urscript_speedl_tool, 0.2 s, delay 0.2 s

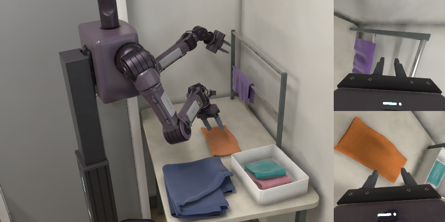R 167 971 1611, 39 92 -7, 72 -35 -60, 66. L 285 721 2018, 75 56 34, 51 -83 23, 29. Base. Camera 1081, -3 47 88, 100 7 0

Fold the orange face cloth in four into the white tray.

speedl(in_tool([0.047, -0.026, 0.020, 0.20, -0.27, 0.54]), a=5) # right
rq_move(102) # right
speedl(in_tool([0.000, 0.000, 0.000, 0.00, 0.00, 0.00]), a=5) # left
rq_move(189) # left
set_base([0.000, 0.000, 0.00])
